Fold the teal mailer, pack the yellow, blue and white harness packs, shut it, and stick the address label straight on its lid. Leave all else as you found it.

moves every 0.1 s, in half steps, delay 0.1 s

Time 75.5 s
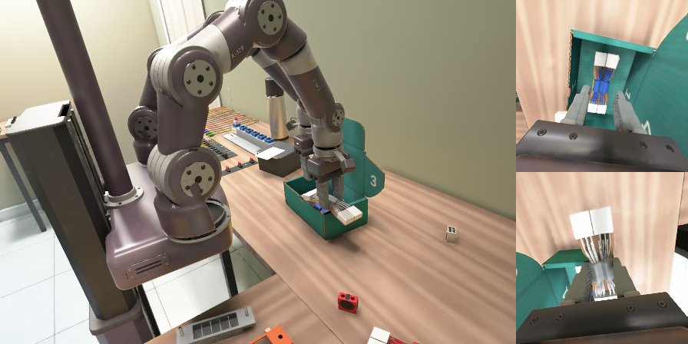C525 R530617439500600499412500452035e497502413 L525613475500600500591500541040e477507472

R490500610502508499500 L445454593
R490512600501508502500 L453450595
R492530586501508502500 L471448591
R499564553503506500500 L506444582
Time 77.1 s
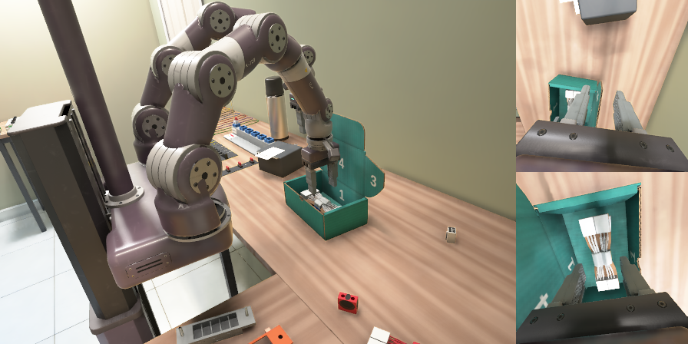C525 R530619463501600500409501459057e498512428 L529593512503600501591497541040e470502490

R529446411
R530456400
R532458402
R539452409
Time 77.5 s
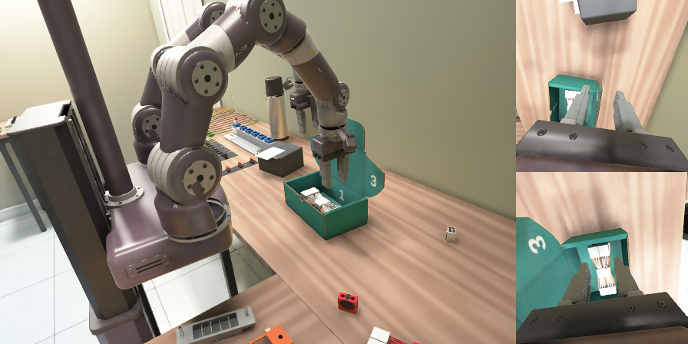C525 R536608445499600501409499459040e497502416 L529593512503600501591497541040e470502490

R550448423
R568444454
R585446487
R593462511499500496500
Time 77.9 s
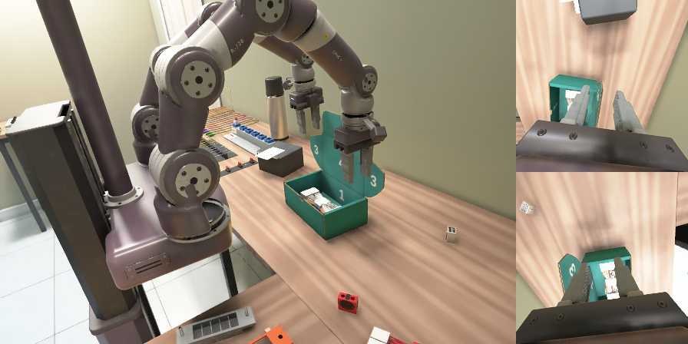C525 R548597432499600501409499459040e499497406 L529593512503600501591496541040e470502490

R589482519503500490500
R555494514
R520496503501500494500
hold
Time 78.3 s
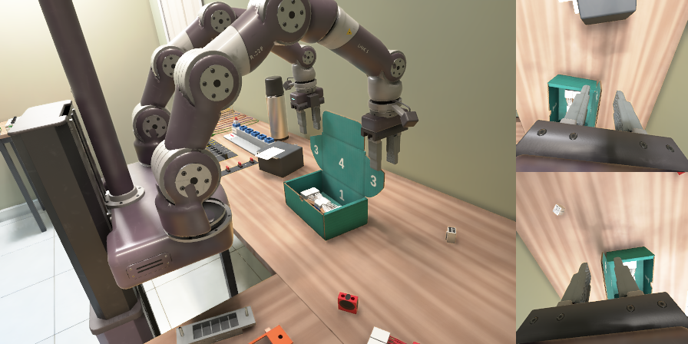C525 R563593436502600502409503459040e506502408 L530593513503600501591497541040e470502490

hold
hold
hold
R498522507500500503500 L501520494500500503500
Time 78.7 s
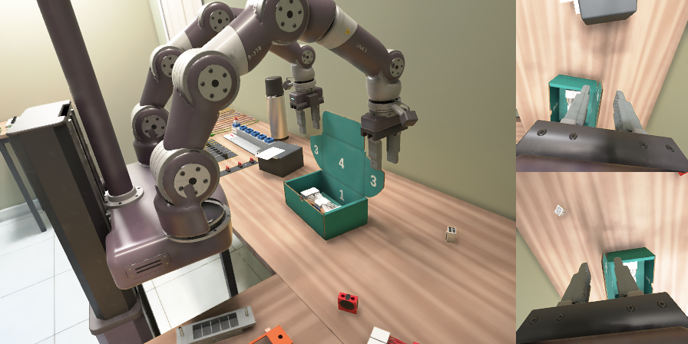C525 R563593435504600502409504459040e506502408 L529593512503600501591497541040e470502490

R494542512498500504500 L502542489498500504500
R492554513496500505500 L503554488498500504500
R492550513498500504500 L503548488498500504500
R493530508500500503500 L501530492
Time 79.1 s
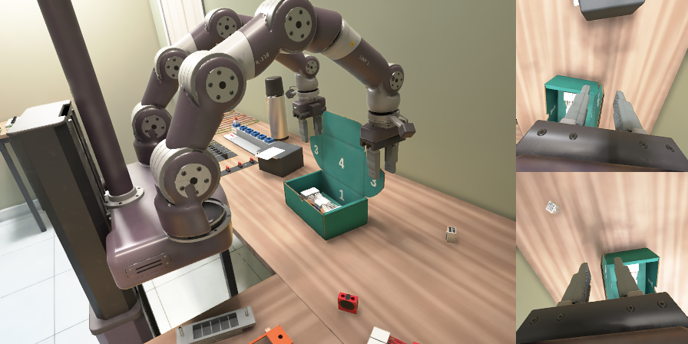C525 R562602438500600500409500459040e509506410 L530602511500600500591500541040e474506491

L498510494
R496498498
R496498498500500500460 L496496498500500500460
hold
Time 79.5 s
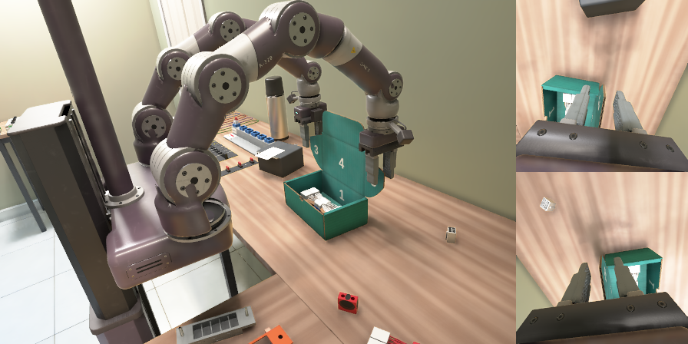C525 R562605438499600500409499459040e510508412 L530604510500600500591501541038e476508491

hold
hold
R497498500500502500500 L497500500500496500500
R493498498500514500500 L493500498500484500500
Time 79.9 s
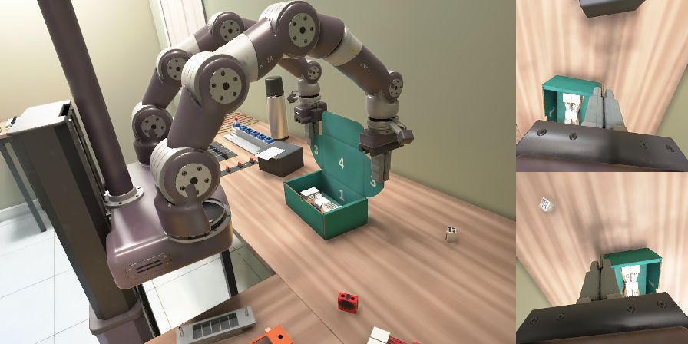C525 R562605438499600500409499459006e511508412 L530604510499600499591501541007e476508491

R488498497500530500500 L486500495500470500500
R483498498502538499500 L485500494502464499500
R482498499502538499500 L484500492502462499500
R481498502502538499500 L484500492500462500500
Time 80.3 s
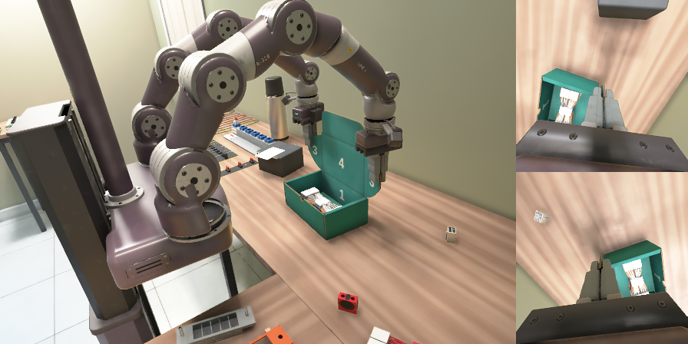C525 R559605438500600500402500479006e509507411 L528604509500600500581500559007e475507490

R480498503500538500500 L486500491500462500500
R481498504500538500500 L487500490499462498500
R479500506502538499500 L489500488500462497500
R480500507502536499500 L489500486500462497500
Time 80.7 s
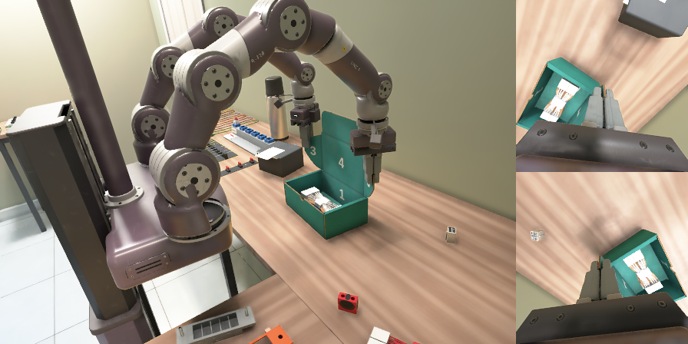C525 R556605438501600500400501507006e507505411 L526604507501600500561499579007e473505489

R480500507502536499500 L491500484500462497500
R480500510502536499500 L492502483499462498500
R480500510503538498500 L494502485498462497500
R481500512503538498500 L495502484499462496500
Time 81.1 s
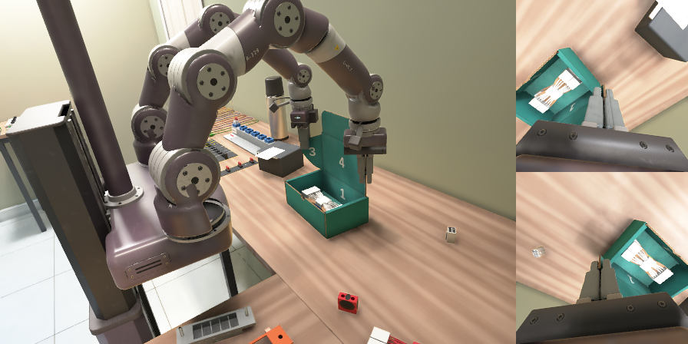C525 R552605439502600501406502533006e505504411 L524604504502600501537498593007e471503487

R481500512503536498500 L495502484499464496500
R482500513503536498500 L497502482499464496500
R482502513503536498500 L496502481499462496500
R482502513505536496500 L497502482499462496500
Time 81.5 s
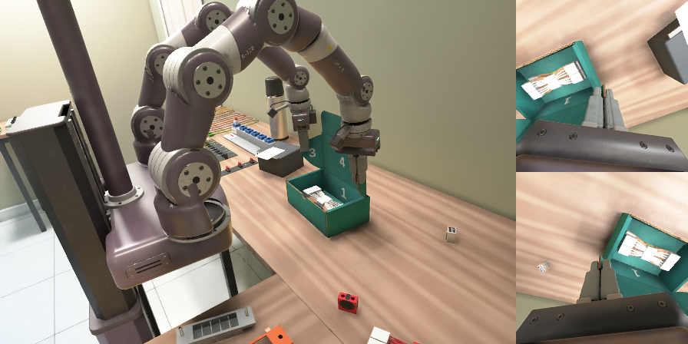C525 R549605441505600502418503558006e502502412 L523605501504600502510497599007e470502486

R484502515505538496500 L498502484498464494500
R485502516506538498500 L500502483498464494500
R485502516506536498500 L501502482498462494500
R485502516508536497500 L501502482500462493500
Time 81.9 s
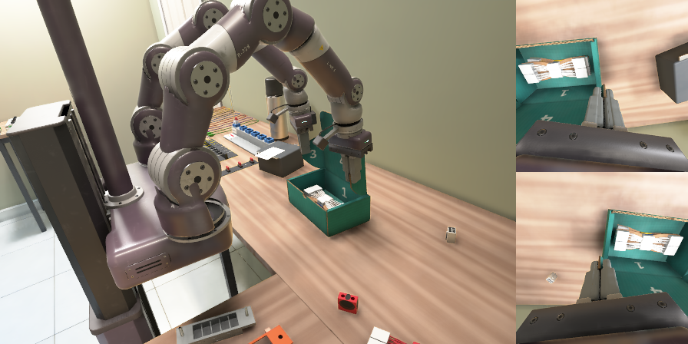C525 R546606444508600503438502578006e499501413 L523605498508600503483498598007e469501484

R488502517508536497500 L502502483500464493500
R489502518508536497500 L504502485497464492500
R489502516508534494500 L504504485498466491500
R485510506511522484500 L493510488504478482500
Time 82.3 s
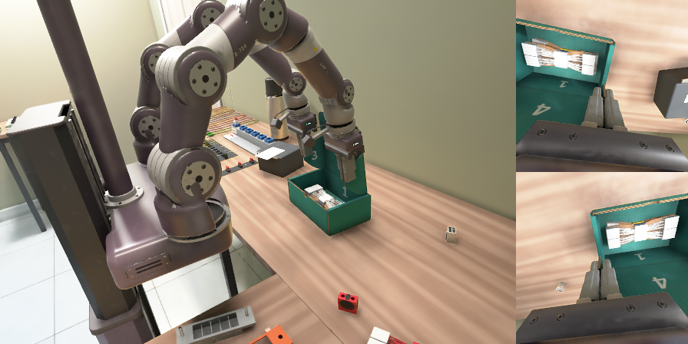C525 R544607448512599505461500592006e497501414 L524606494511599505457500590007e468500481

R482516496513508473500 L484516492511492472500
R480518490515502469500 L480518493515498469500
R483518490515500469500 L481518492513500468500
R484520492513496470500 L483520490513504470500
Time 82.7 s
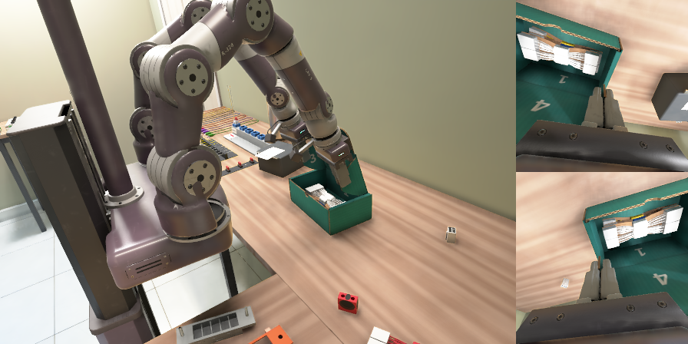C525 R541610448530594513466498594006e492500413 L521610493530594515451502587007e464499478

R486520491510492473500e463534473 L482520493514508475500e421558481
R488514491506492478500 L488516497511508482500
R492508496 L496508501506504491500
hold
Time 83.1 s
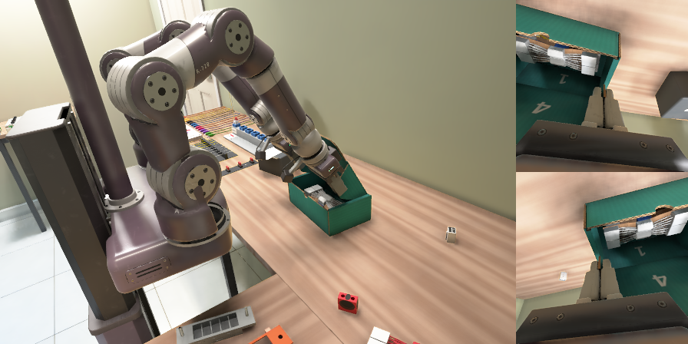C525 R538614446545587520462498592006e483507407 L519614492545587520456502590007e450509475

L501500502502500499500
hold
hold
hold
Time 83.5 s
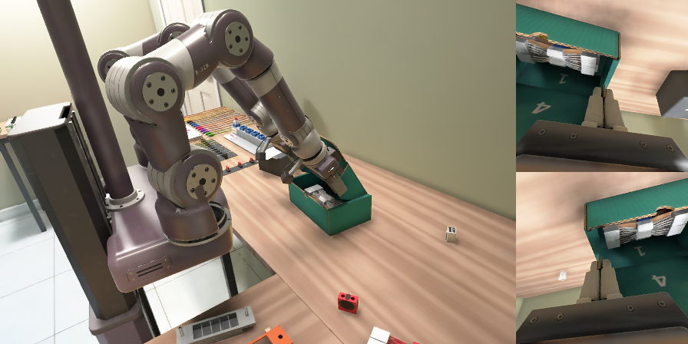C525 R539614446545587520461498592006e482508406 L519614492545587521456502590007e449510474

hold
L499498498500500500540
L499498498500500500540
L499498498499500498539
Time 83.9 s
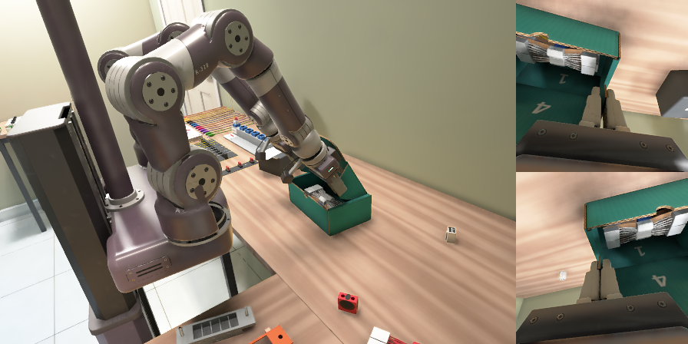C525 R539614446545587520461498592006e482508406 L519614492545587521456502590027e449510474

hold
L498498501502504499540
L500500503504524499540
L501502504509546498515
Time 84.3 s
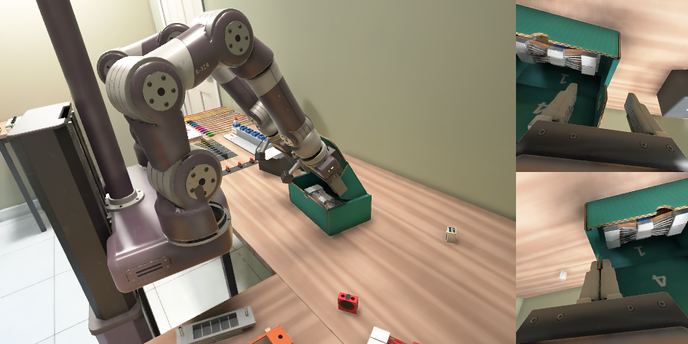C525 R539614446545587520461499592006e482508406 L519614492546586520459501591090e448510474

L501504504510556497500
L501502504512558496500
L502502506512558493500
L505500504511558492500
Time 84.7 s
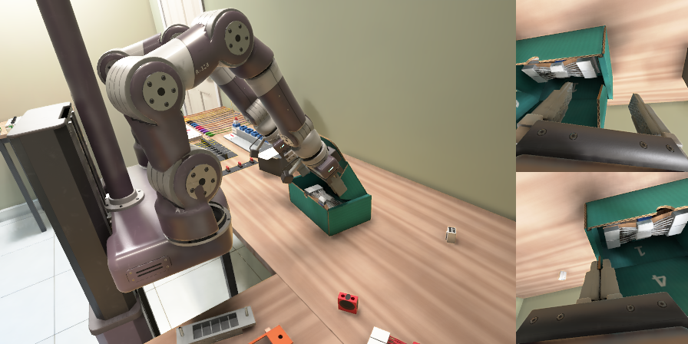C525 R539614446545587520462499592006e482508406 L520615493553584506498494600094e447511478

L506502501513558490500e507510522
L508500501513556488500e515506526
L510498500514556485500e520506530
L510498500512556483500
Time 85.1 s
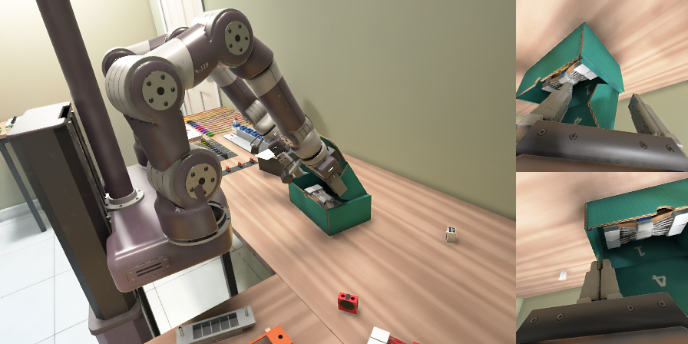C525 R539614446545587520462499592006e482508406 L521615494559580489538484591094e448513483

L512496499513554480500
L510496497514554479500
L509496496516554478500
L508496497515554476500
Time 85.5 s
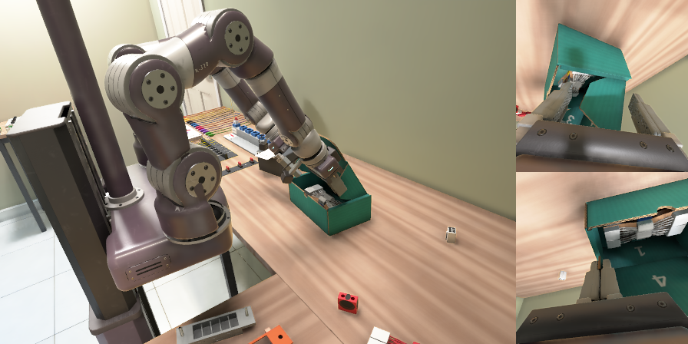C525 R539614446545587520462499592006e482508406 L524615493562574473567468567094e451516488

L508496497514552475500
L508496497512548476470
L503498498508530484500
hold
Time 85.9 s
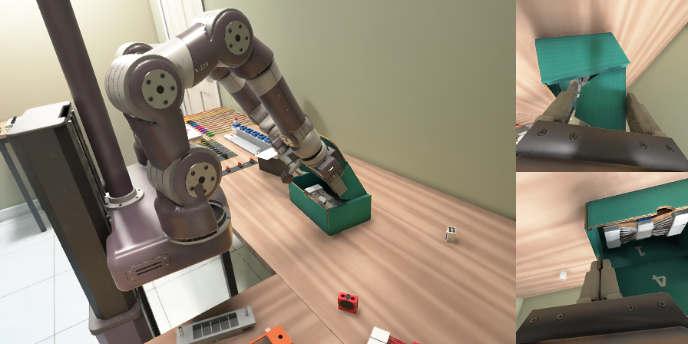C525 R539614446545587520461499592006e482508406 L526614493561567457579451536074e454522494

hold
R500498500501500502523
L498500497
hold
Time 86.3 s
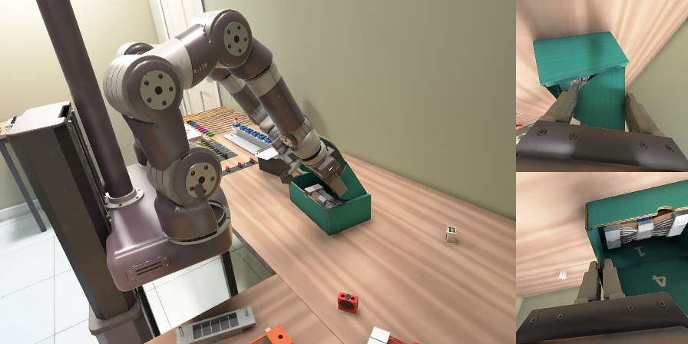C525 R539614446546587521461498592026e481508406 L526614493561566456579450535073e454522494

hold
R492496496499498498500
R469482485486482495500
R443464477474466492500
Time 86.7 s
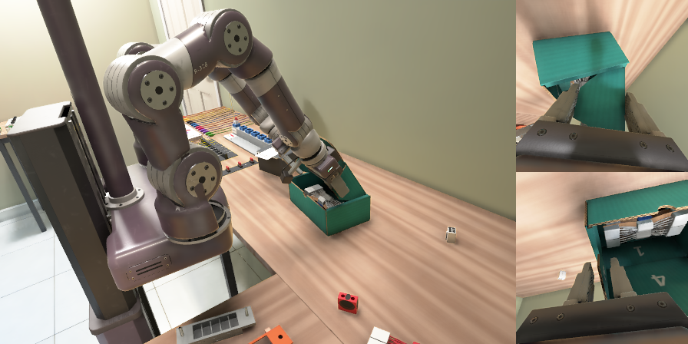C525 R538613446545587520460500591029e481508406 L526614493561566456579450535073e454523495

R439444485470456490500
R447432502471454491500
R459424515471452491500
R467424522473452490500
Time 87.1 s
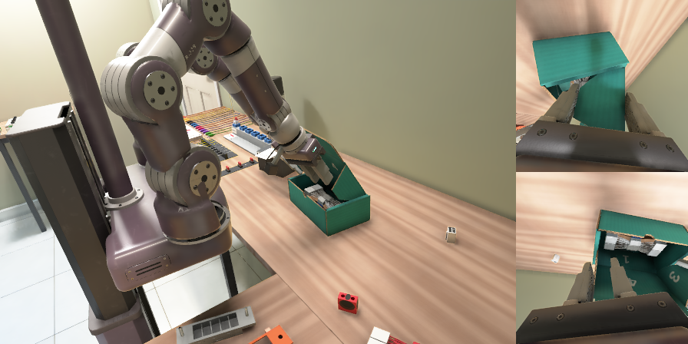C525 R526601444546587517434520572029e475496404 L526614493561566456579450535073e454523494

R472422526474452489500
R477420527476452488500
R497426532476450488500
R521432539478450487500e495488496 Le508492504
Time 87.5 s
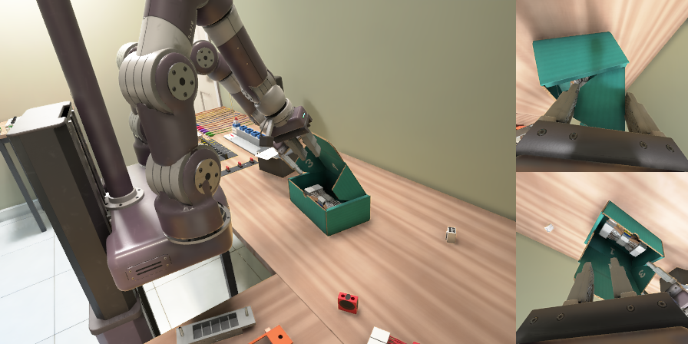C525 R521585450547586518417537541029e469483402 L526614493561566456579450535073e454523494

R542438543478450487500
R555444544478450487522
R559458543474450489500
R560476540474452495500
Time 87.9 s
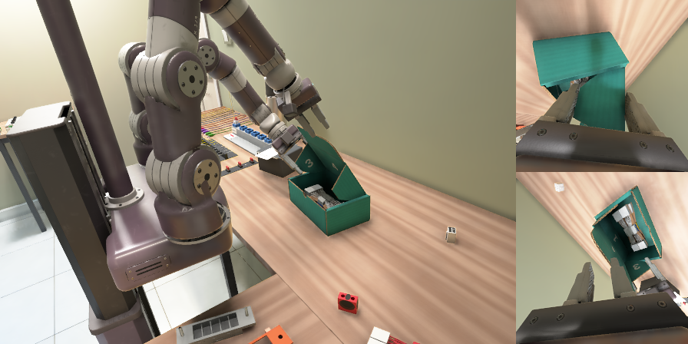C525 R531573459548585521412548502044e470481402 L526614493561566456579450535073e455522495

R552514533471454504500
R541546522472458509500
R524542509480474507500
hold
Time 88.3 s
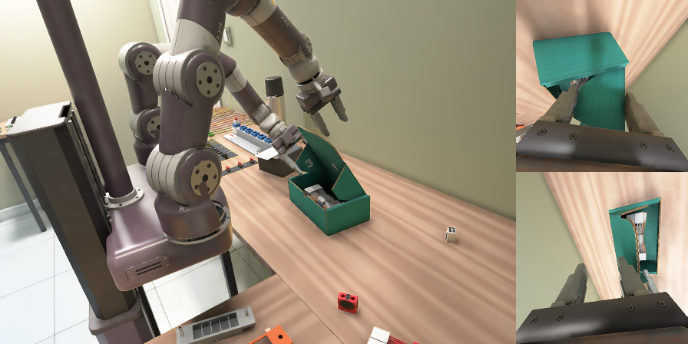C525 R541578466538591516416541466051e480486411 L526614493561566456580450535073e455521495

R498500497500498500500
hold
hold
hold
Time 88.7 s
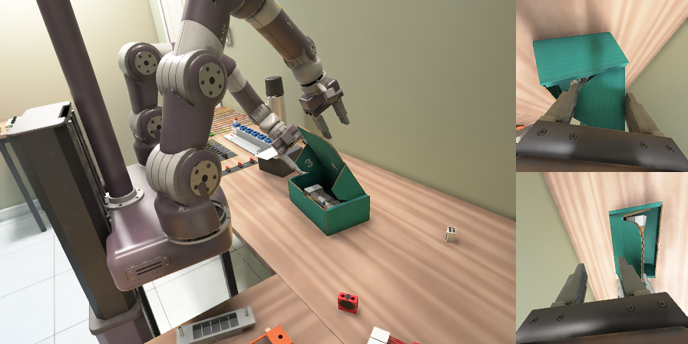C525 R541578466537591516416540464051e482487412 L526614493561566456579450535073e455521495

hold
L500498497
R499498496
hold
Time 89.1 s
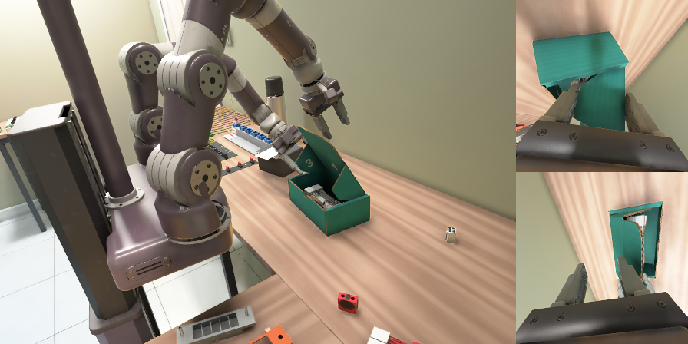C525 R542579466537591516416540464051e482487412 L526614493561566456580450535073e455521495

hold
hold
R476510488500504500500
R457524479500506500500
R454532479
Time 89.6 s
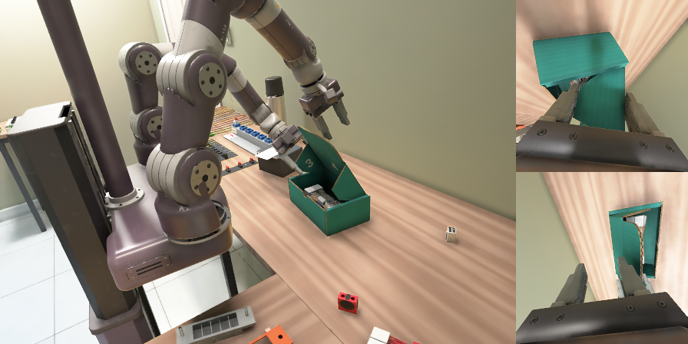C525 R540580465537591516416540465051e482486412 L526614493561566456580450535073e455521495

R462538483
R472546486 L502496499
R481550492
R489552496498500504500
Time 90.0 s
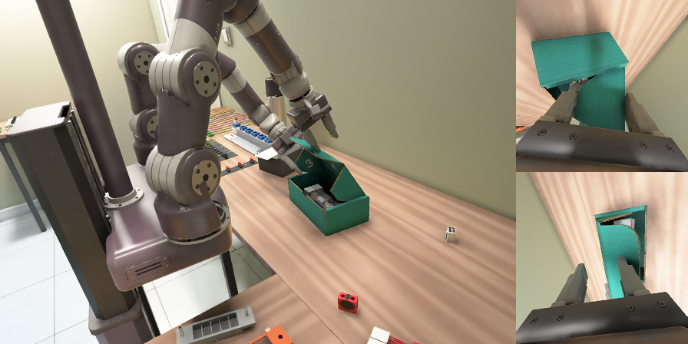C525 R533587461538591515415541466051e480486412 L526614493561566457579449534073e455522495

R492554496496500508500
R498552497494500512500
R502548496493500518500
R509540498493500520500
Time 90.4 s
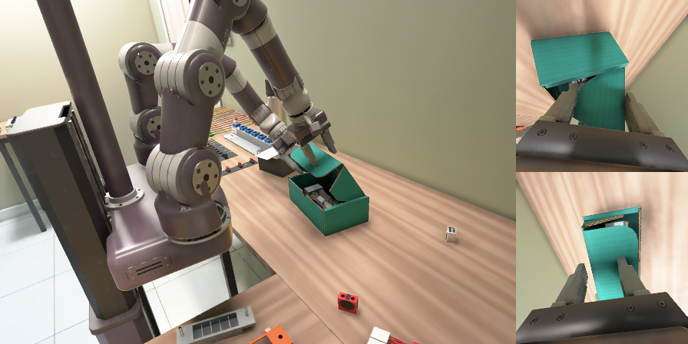C525 R531597461534593513413536465051e484490418 L527614493562566456579449534073e455522495

R514532502491500522500 L497498500500500503500
R518528504489500526500 L499498498
R518524504489500526496
R515518504492500523500
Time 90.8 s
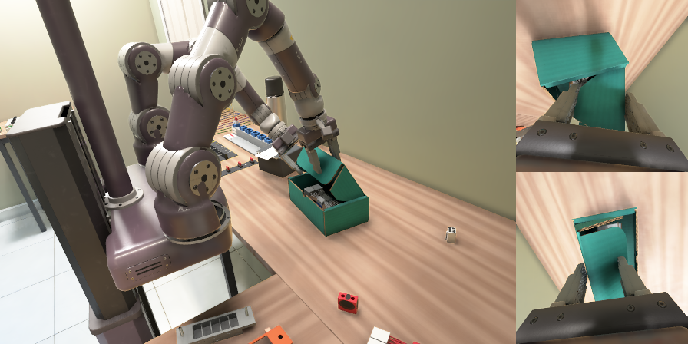C525 R534603462519598507409520464052e492496422 L526614493561566456579450534073e455522495

R510512503494498519500
R506510501497498512500
hold
hold
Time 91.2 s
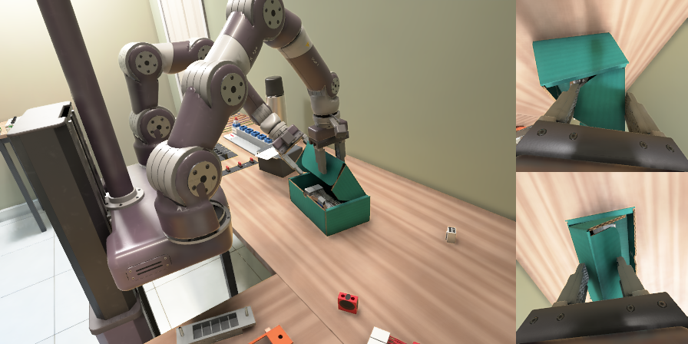C525 R537606463505600502407505463048e498501425 L527614493561567457580450534073e455521495

R499502498500500500493 L498496497500500500521
hold
hold
hold
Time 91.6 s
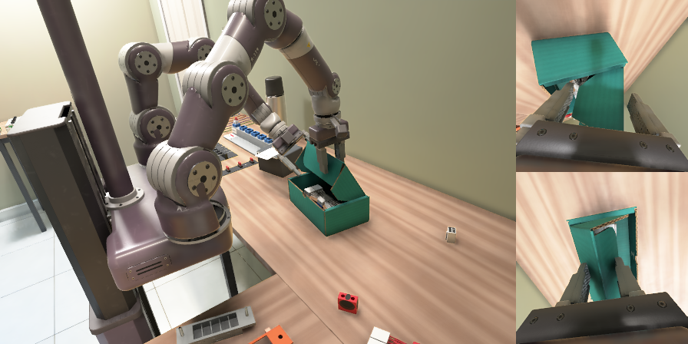C525 R537606463505600502407505463043e498501425 L526614493560567457580450534094e455521495

L495496504
L475482524
R496504498500500497500 L451466544
R491512494505500486500 L439456555
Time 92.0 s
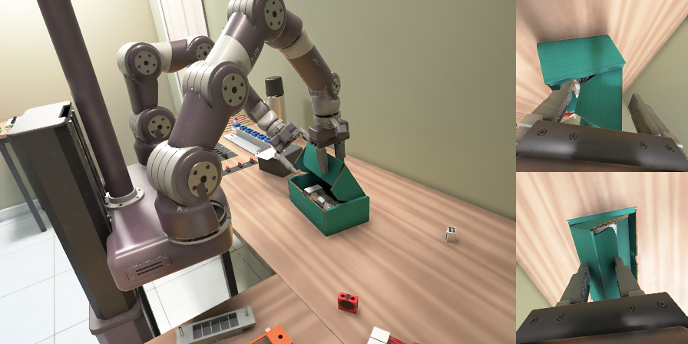C525 R537606463505600502407506463042e498501425 L523612496561567457580450534094e454520496

R484520492510500473500 L442458553
R482524489511500467500 L465472533
R484524489512500469500
R487522492511498472500 L499498498
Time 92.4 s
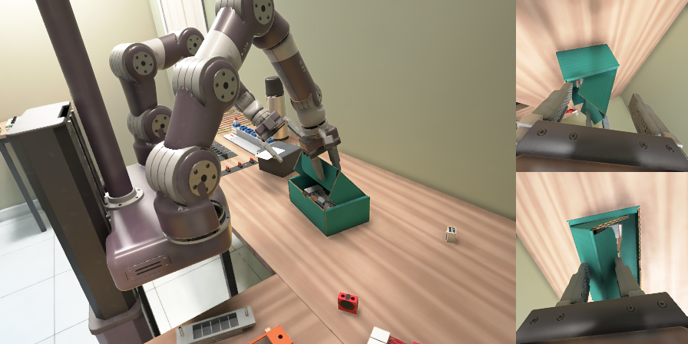C525 R534609462525597508410526465042e493498424 L514605505561566457579450535094e447514499

R485522494509498476500
R484522495510500477500
R484526495511500474500
R486526495511500472500e458552474 Le500498500
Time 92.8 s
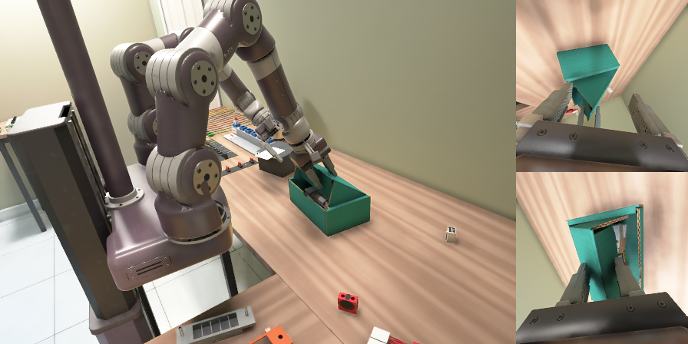C525 R532614461542589516417545467043e487502423 L514605505560567456580450534094e447514499

R492516496508500481500
hold
R502500499
hold
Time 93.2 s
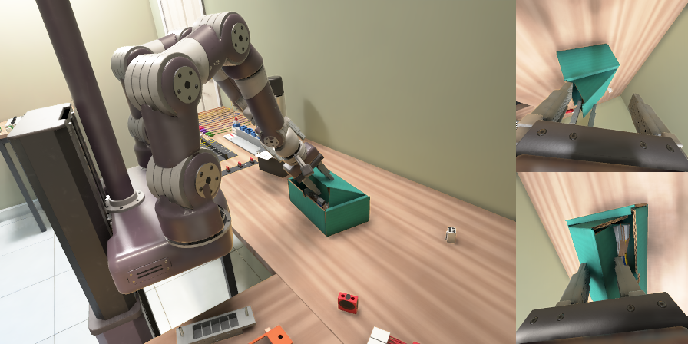C525 R530617461551583520423555469042e481509419 L514605505561567456580450534094e447514499

hold
R496504495495500514500 L487500510496488491500
R494506495491500524500 L476504518492476483500
R491512494487500530500 L469506525494470479500
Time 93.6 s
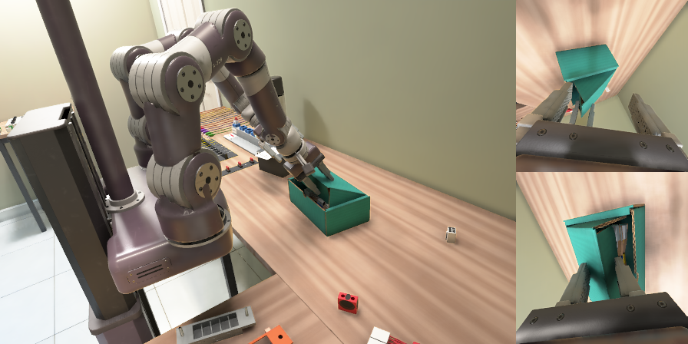C525 R530617460546587518419550468043e482508420 L512605507566563459575448540094e446514499

R491516494487500530504 L469506525496470481460
R492518493489500528500e533490528 L471506521500470483460e477506502
R492518493490500527500e520504510 L474506519501472484460e484502505
R492518493490500527504 L473504520505472486476
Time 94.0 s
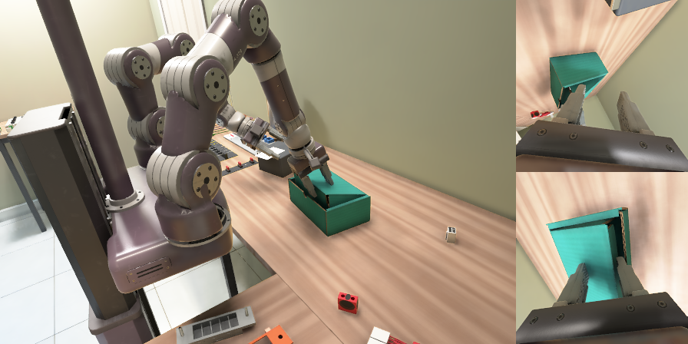C525 R528619460529595511412531465048e490503426 L506607512581552473557440555040e439517499

R490522493489500528500 L469506525509470488500
R490522493488500531500e524512515 L466508528511468492500e486500498
R492522496488500534500 L466510528515468494500e492496503
R494518499491498529500e526518511 L466510528520468497500e493496498
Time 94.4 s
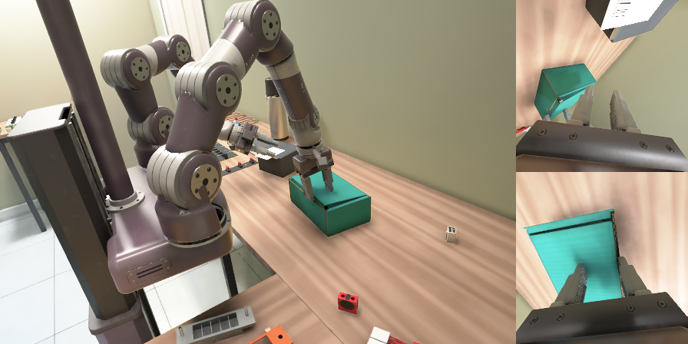C525 R526623459510599503408510463052e496506428 L500609518588547495539432562030e435518499

R497510500494500519500 L464508529523470500500e492498493
R502492496497500510500e511512504 L460510527524472505500e494500492
R511464494e502500496 L461508529525474506500e498498494
R528448491502500499460 L460510527527476510500e502500496
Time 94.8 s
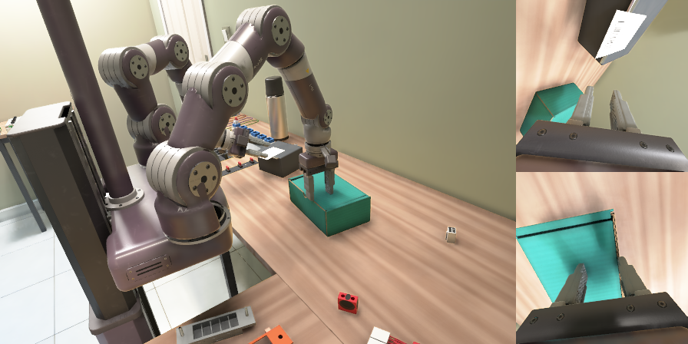C525 R527623459497600498407497463052e500509430 L492611524586546522527423557030e434517498

R551456485502500496460e500482483 L460510527528478514500e506500498
R568472481502500496465e509496486 L461510524528480517500e508500501
R574484479 L462512526529482519500e511502504
R560488483502500499500 L464514525528486521500e515506506
